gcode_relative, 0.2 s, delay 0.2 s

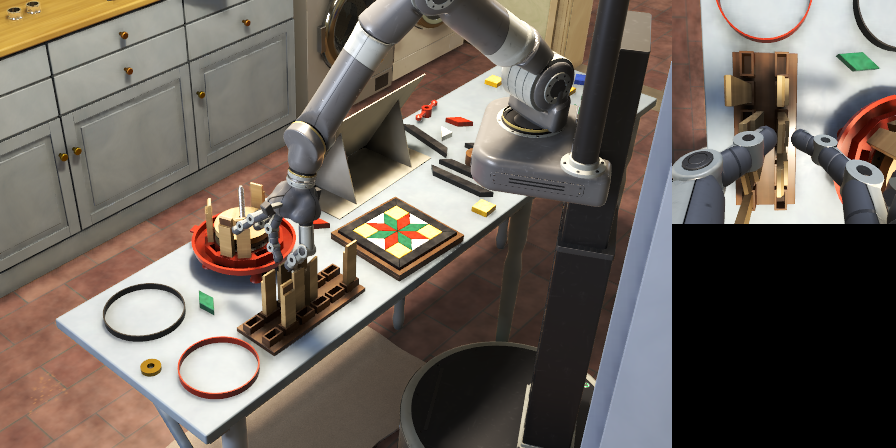R 517 328 928, 14 22 -97, 88 -48 2, 14, tips 0 -19 176, 30 125 157, 0 18 178, -30 122 159. Base. Camera -11 1821 2147, 22 -78 -58, -96 -27 1

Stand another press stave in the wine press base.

G91 G1 X0.1 Y0.1 Z-0.8 A0.0 B0.0 C0.0 S13.8
